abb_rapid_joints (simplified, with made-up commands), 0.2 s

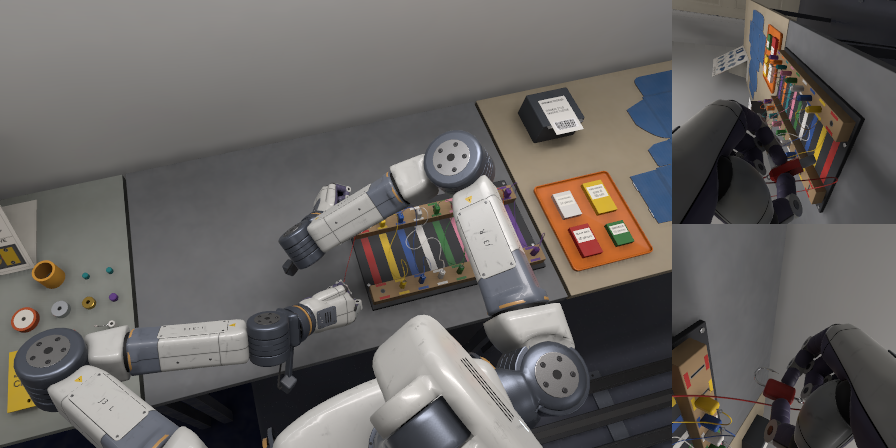R joints 96 9 -123 99 51 -104 66, 543 -141 938, 2 -85 -53, 99 9 -11, 4, tips 18 33 106, 18 60 108, 6 44 66, -10 42 58, -22 40 53. L joints 76 40 -103 141 23 -43 3, 355 -30 956, 61 -26 -75, 31 95 -7, 2, tips 18 -34 106, 19 -58 108, 6 -44 64, -10 -43 57, -22 -42 52. Torso joints 712. Base. Camera 44 86 1936, 43 -16 -89, -34 -94 0
T_ROB_R: MoveAbsJ [96.3,8.8,-123.4,98.8,51.0,-103.7,66.1], v10, fine, tool0;
T_ROB_R: g_MoveTo 4.4;
T_ROB_R: Set_thumb [18.0,32.5,106.4];
T_ROB_R: Set_index [18.1,59.7,108.2];
T_ROB_R: Set_middle [6.4,44.1,66.0];
T_ROB_R: Set_ring [-9.9,41.7,58.5];
T_ROB_R: Set_little [-21.5,40.4,53.1];
T_ROB_L: MoveAbsJ [75.6,40.4,-102.7,140.8,23.0,-42.6,2.9], v10, fine, tool0;
T_ROB_L: g_MoveTo 2.0;
T_ROB_L: Set_thumb [17.6,-34.0,106.1];
T_ROB_L: Set_index [18.6,-57.6,107.6];
T_ROB_L: Set_middle [6.5,-44.4,63.9];
T_ROB_L: Set_ring [-9.7,-42.8,57.0];
T_ROB_L: Set_little [-21.9,-41.7,51.8];
Set_torso [712.1];
Set_base [0.0,0.0,0.0];

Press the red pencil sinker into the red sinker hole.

T_ROB_R: MoveAbsJ [93.2,6.7,-126.7,96.0,49.6,-109.7,70.8], v150, fine, tool0;
T_ROB_R: g_MoveTo 1.8;
T_ROB_R: Set_thumb [17.9,33.2,104.8];
T_ROB_R: Set_index [19.2,56.5,106.7];
T_ROB_R: Set_middle [6.4,44.1,66.1];
T_ROB_R: Set_ring [-10.1,41.7,58.3];
T_ROB_R: Set_little [-21.2,40.4,53.2];
T_ROB_L: MoveAbsJ [67.7,32.0,-101.1,135.8,7.6,-46.1,1.7], v300, fine, tool0;
T_ROB_L: g_MoveTo 0.0;
T_ROB_L: Set_thumb [18.0,-40.5,103.0];
T_ROB_L: Set_index [19.6,-51.6,104.5];
T_ROB_L: Set_middle [6.5,-44.8,63.3];
T_ROB_L: Set_ring [-10.3,-42.9,56.4];
T_ROB_L: Set_little [-21.6,-41.7,51.6];
Set_base [0.0,-0.1,0.0];
